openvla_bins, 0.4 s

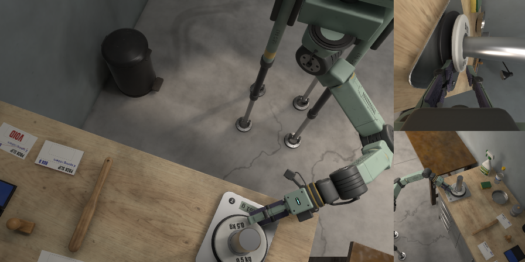R 158 231 891, -86 43 27, -38 -19 -91, 30. Camera 1883, -1 -35 -94

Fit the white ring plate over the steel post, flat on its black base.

142 120 122 137 155 117 65
